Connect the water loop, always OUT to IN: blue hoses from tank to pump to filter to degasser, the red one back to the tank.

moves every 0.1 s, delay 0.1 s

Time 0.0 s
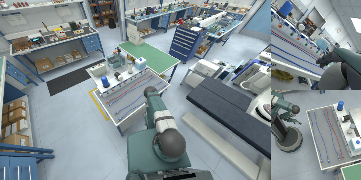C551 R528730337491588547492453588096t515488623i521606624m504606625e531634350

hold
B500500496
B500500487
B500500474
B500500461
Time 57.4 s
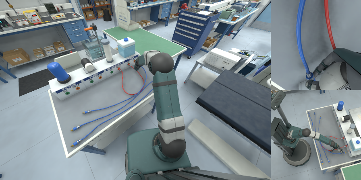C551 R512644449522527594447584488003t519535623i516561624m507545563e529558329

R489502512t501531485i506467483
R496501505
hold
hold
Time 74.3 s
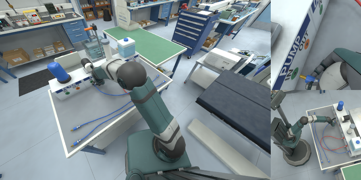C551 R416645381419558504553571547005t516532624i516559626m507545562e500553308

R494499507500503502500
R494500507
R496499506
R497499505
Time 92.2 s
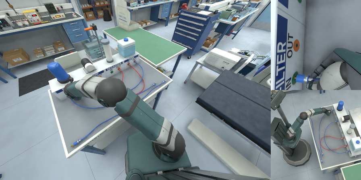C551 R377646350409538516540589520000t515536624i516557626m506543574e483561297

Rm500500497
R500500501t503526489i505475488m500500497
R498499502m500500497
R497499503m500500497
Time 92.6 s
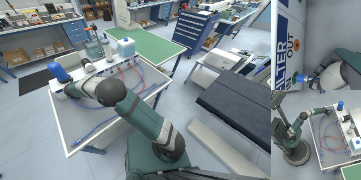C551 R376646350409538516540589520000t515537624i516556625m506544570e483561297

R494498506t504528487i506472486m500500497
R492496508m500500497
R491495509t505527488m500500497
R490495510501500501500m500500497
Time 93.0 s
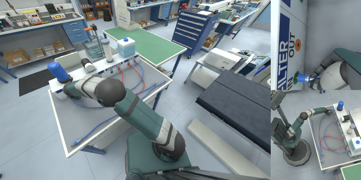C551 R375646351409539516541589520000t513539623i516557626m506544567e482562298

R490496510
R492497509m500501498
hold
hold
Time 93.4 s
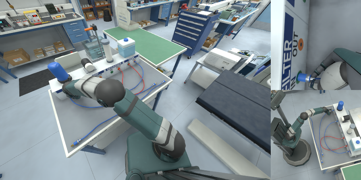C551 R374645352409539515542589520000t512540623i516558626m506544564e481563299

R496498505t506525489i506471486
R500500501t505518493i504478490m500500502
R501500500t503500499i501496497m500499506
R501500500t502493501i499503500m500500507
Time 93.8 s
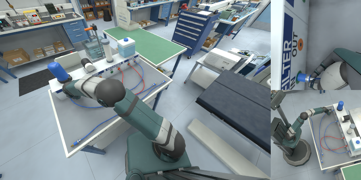C551 R375645351409538516541589520000t513539623i516558626m506545564e482562298

R502498501t501485501i498512500m500500506
R506496501t502484501i498513500m500501504
R520489502502499500500t501489500i499510499m500500502
R534482504504497499500t500497500i499503500m500500502
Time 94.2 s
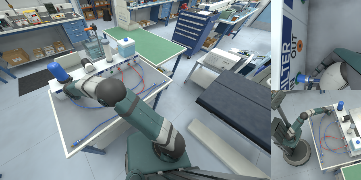C551 R376645351409538516540589520014t515527625i516567626m506545571e483561297

R548478507507494497500t500501500i500499500
R556480511509492495500t500502500m500499501
R561484514511490494500m500499501
R562487515513488493500
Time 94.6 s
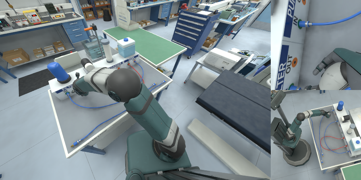C551 R395637354409540512541585532019t515524624i515570625m506544573e496548295

R563489516515486491500m500500501
R563491516516484490500
R563494516517483488500
R563495516517482487500
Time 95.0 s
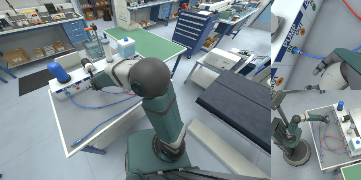C551 R422632359413549503541570558017t515524624i515569625m507544574e513538291

R562496517518481485500
R562496517518481483500
R562497516518481482500
R561498515518480481500
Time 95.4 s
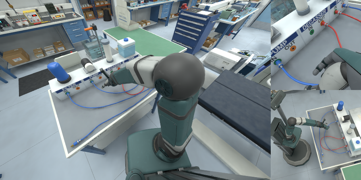C551 R449631365426567496534543584017t515524624i515569625m507544574e526533286

R560498515517480479500
R558498515516481479500
R557499515515482478500
R557500514514482477500
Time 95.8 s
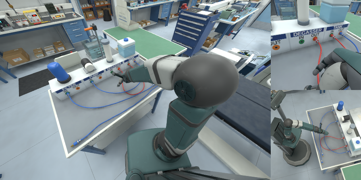C551 R475631370450586497515512598017t515524624i515569625m507544574e534531281

R556501513513482476500
R556502513512482475500
R556503513511483475500
R556504512510483474500
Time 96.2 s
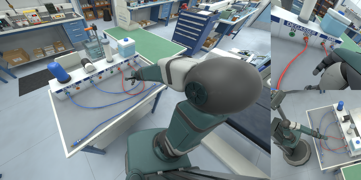C551 R499631376482598506488492599017t515524624i515569625m507544574e538530277

R556506512509483473500
R556508513507483473500
R554512512506485474500
R550515511505486476500
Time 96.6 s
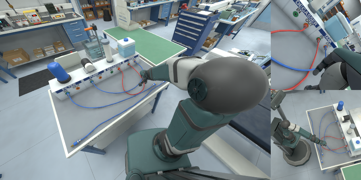C551 R524634381517597519460490591017t515524624i515569625m507544574e540530278

R539519509504489481500
R527520507502493487500
R515514504501497493500
R506505501
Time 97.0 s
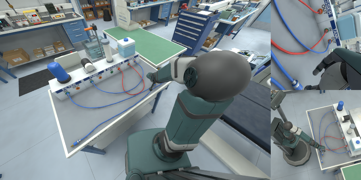C551 R541641385540587528444499583017t515524624i515569625m507544574e541532286

hold
hold
R503513504
R505525507500501500500
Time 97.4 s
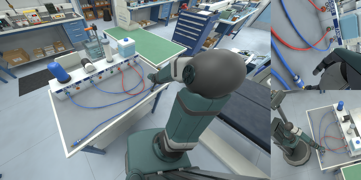C551 R543642385541586529443500582017t515524624i515569625m507544574e541532287

R504527507
R503520504t500505500i500496500
R502511501
R501504500500500500500i500496500
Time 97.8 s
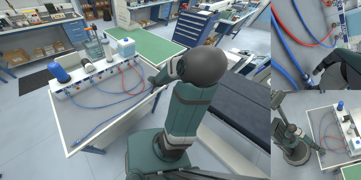C551 R544652388542586528444500583016t515525624i515569625m507544574e541535297

Rt500504500i500495500
Rt500504500
Rt499504500i500495500
Rt500504500i501495500
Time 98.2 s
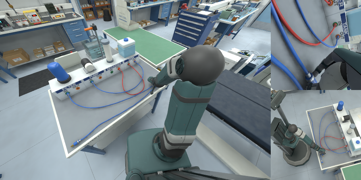C551 R545653388542586528444500583008t515531624i515563625m507544574e542535298

Rt500501500i500499500
Rt501514495i502487495m500500498
Rt503527489i505474488m500500497
Rt505535483i507466482
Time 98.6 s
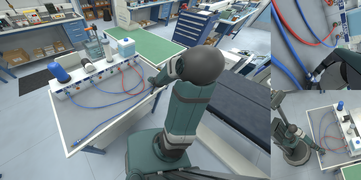C551 R544653388542586528444500583005t515532625i515561625m507544574e542535298

R500501500m500500497
Rt504534483m500500497
Rm500500497
R500501500m500500497
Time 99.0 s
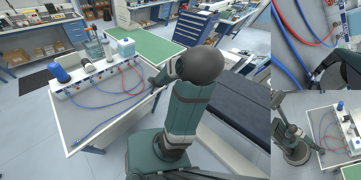C551 R544654388542586529444500583003t515534624i516560625m507544570e542535298

hold
Rm500500497
hold
Ri507466482m500500497
R499498500
R495484501499497498500m500501497
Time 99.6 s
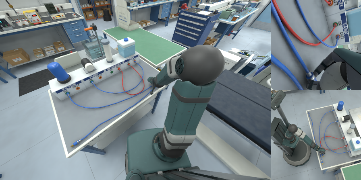C551 R544654388542586529444500583003t515535624i516560625m507544565e542536299

R489469501498493495500
R478465501497485491500
R469470502495479487500
R464478504495476486500
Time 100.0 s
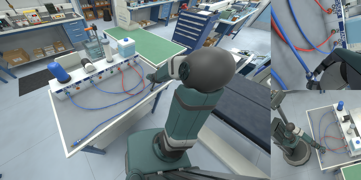C551 R539643388545584531435506576003t515535624i516560625m507545563e540533290

R462484503495475486500
R461489502495475486500
R459493502496475487500
R455495501497474488500
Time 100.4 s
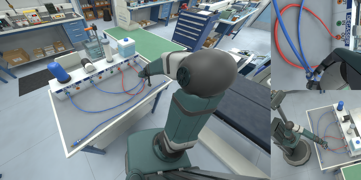C551 R524635390549576543416528546003t515535624i516560625m507545563e538532288

R450496499497474488500
R445497498497474489500
R442499497497475490500
R440500496497477492500
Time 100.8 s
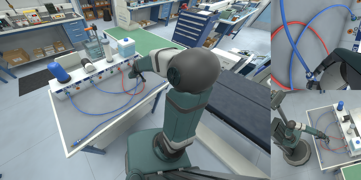C551 R504633391542570557412546510003t515535624i516560625m507545563e532534292

R440501494498479493500
R441503494499481494500
R441504494499482495500
R441505493499483495500
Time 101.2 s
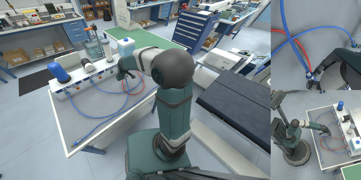C551 R478634390530568567419555480003t515535624i516560625m507545563e524537297

R441506493499484495500
R442508494499484496500
R443510495500485496500
R449515497500488497500
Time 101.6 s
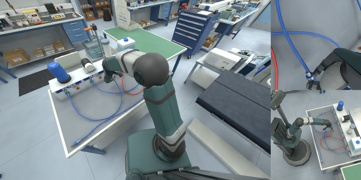C551 R453636388518568571431560460003t515535624i516560625m507545563e512543303

R456519501499492498500
R465517508500496499500
R474512512
R487505508
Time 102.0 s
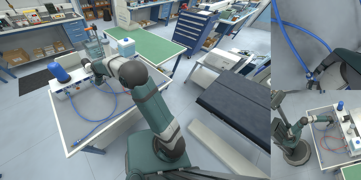C551 R434643390511568573439562451003t515535624i516560625m507545563e500554310

R496501503
Rt505533484
hold
R500500500500500501500
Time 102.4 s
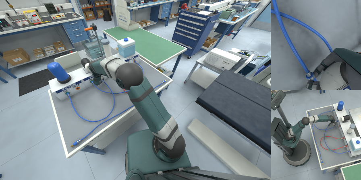C551 R430645392510568573439562451003t515535624i516560625m507545563e497557312

R498499503501503503500
R495498506500506505500
R495498507500505503500
R496499506
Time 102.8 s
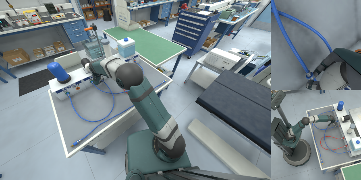C551 R429644393511568573434560454003t516535624i516560625m507545563e497557312

R497500505
R497500504
R498500503
hold
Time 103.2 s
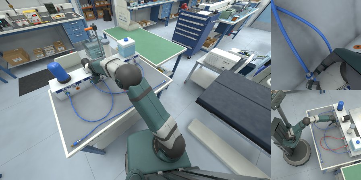C551 R428644395512568573433560455003t516535624i516560625m507545563e496559313

hold
hold
R499499502
R497500505501500501500
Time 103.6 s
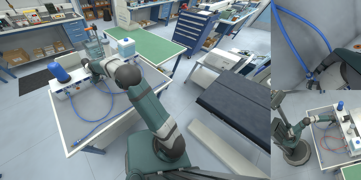C551 R427644396512568573433560455003t516535624i516560625m507545563e496560314

R496500507
R495500507
R497500506
hold
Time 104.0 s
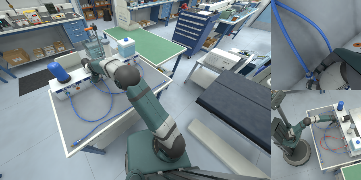C551 R426645398512568573433560455003t517535624i516560625m507545563e495561315

hold
R499500502t502525489i504473488
R500500501t500509497i501490497
R500500501t500499500i499501500
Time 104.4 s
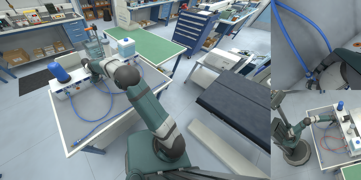C551 R425644398511567573433560456004t517534624i517561625m507545563e495562315

R501500500500499500500t500497500i499503500
R503500498500498499500t500495500i500505500
R505501494501496498500t499493500i500506500m500499505
R507501491501494497500m500499506
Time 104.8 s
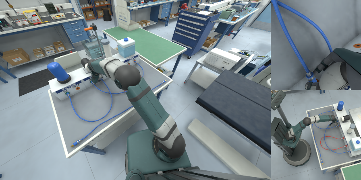C551 R426644397511567574435560454010t517530624i516565625m507545563e495561314

R509502489501492496500t499499501i499499500m500500506
R508501491501491495500m499500506
R505501494501492496500t499505500i500495500m499499506
R502500498501495497500t499506500i500494500
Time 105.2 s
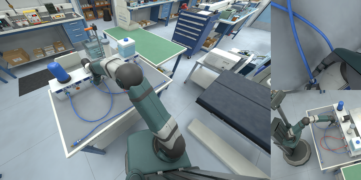C551 R429645393505565576444565448013t516528625i515566626m506544571e497557312

Rt499506500i500494500
Rt500505500i500494500
R500500500500500500500t500505500i501494500
Rt500501500i501494500
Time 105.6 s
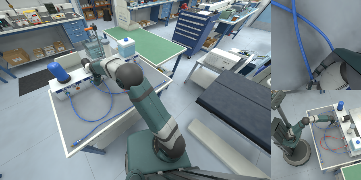C551 R429645393504565576447566447003t515534625i516559626m506543574e497557312

Rt500505498i501495498
Rt501514495i502487495m500500498
Rt502523490i504480490m500500497
Rt502526489i504475488
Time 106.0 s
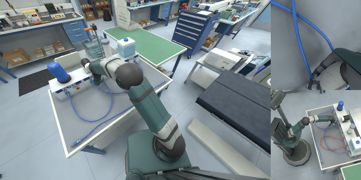C551 R429645393504565576447566447000t516536624i516556625m506543573e497557312

Rt502522492i504479491m500500497
Rt501514496i503486495m500500497
R500500500t500512496i501488495m501500497
R499500502i502487495m501500497
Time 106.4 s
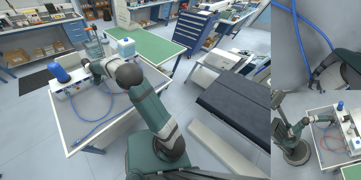C551 R429645393504565576447566447000t516536624i517556626m506544569e497557312

R498500504t500513496m500500497
R496499506t501516495i503484494m500500497
R494498509t500519493i503481492m500500497
R493498510t500521492i503478491m500500497
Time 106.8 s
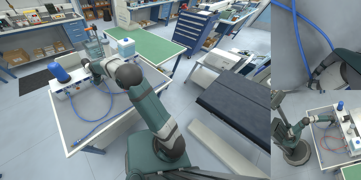C551 R429645394504565576447566447000t518537624i517557625m506544566e497558313

R492498511t500523490i504476489m500501498
R494498510t500526488i505473487m500501498
R495498509t499527488i503472486
hold
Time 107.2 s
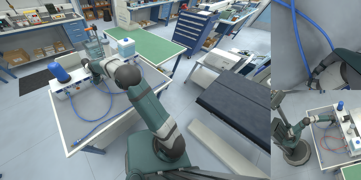C551 R428645395505565576448566446000t520538624i518557626m507545563e495560314

hold
R498499504t499523490i503475488m500500501
R501501500t497512495i501486494m500499505
R502501499t496494500i499504499m500500506
R502500498t496493501i498506500m500499506
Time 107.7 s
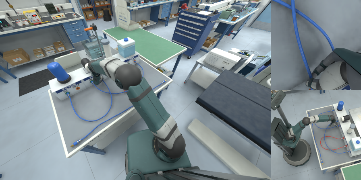C551 R428645394504565576447566447000t518538624i517557626m507544564e496559313

R501498498t497486501i498513500
R500495495t498487500i499512500m500500502
R499486484499501501500t500493500i500507500m500500502
R498476472498503503500i500501500
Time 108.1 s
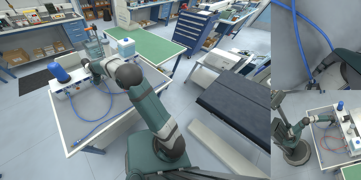C551 R429644393504565576447566447015t515526625i515568625m507544570e497557312

R497473457496508506500t501501500m499500502
R496476448494513508500m499500502
R496483443493518511500t500501500m500500502
R497489442491522513500m500500502
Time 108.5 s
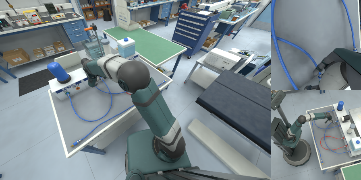C551 R427634376507569572436559450017t515524624i515569625m506544572e502547301

R497493444489524514500
R497495447488524514500
R497497449487524515500
R497498452487524515500
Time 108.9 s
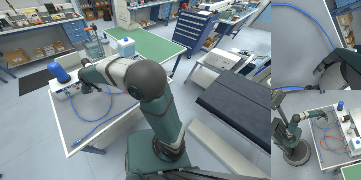C551 R427631352514580558412537470017t515525624i515569625m506543574e510539289

R498499454486524514500
R498500455485523514500
R498500456484523515500
R499501457483522515500
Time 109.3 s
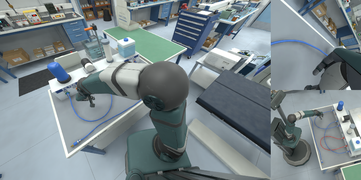C551 R426631332511593535401513499017t515525624i515569625m506543574e517534281

R500502458482521514500
R499502458481521514500
R499504458480520514500
R499506458480519513500
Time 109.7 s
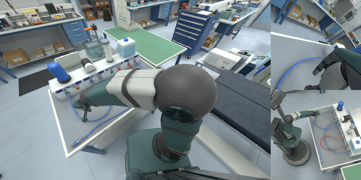C551 R425632313497600508405495530017t515525624i515569625m506543574e523532275

R499509458479518513500
R499512458478518512500
R497517460478516511500
R496522463479513509500
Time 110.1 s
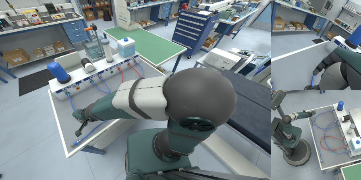C551 R424635294477595482419491557017t515525624i515569625m506543574e526531272

R495526471485509507500
R495525480490505504500
R497516489
hold
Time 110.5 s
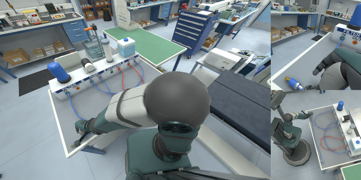C551 R421645282463586465429498570017t515525624i515569625m506543574e517533272

hold
hold
R492508492499499500500
R486516484498498501500
